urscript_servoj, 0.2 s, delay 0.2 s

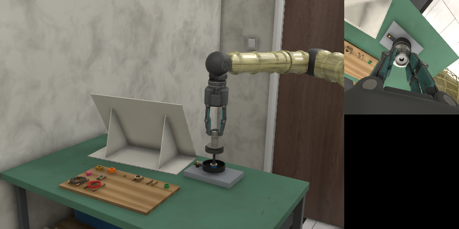R joints 146 93 36 128 -91 -93 -46, 504 -492 194, 1 0 -100, -99 15 -1, 35. Torso joints 693. Base. Camera 602 861 614, 4 -96 -27, -100 -4 0
servoj([2.5435, 1.6226, 0.6354, 2.2263, -1.5876, -1.6190, -0.7979])
rq_move(176)
set_torso([0.693])
set_base([0.000, 0.000, 0.0000])

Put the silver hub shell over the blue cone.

servoj([2.5087, 1.6221, 0.5996, 2.2239, -1.6304, -1.5616, -0.7994])
rq_move(191)
set_base([0.000, 0.000, 0.0001])
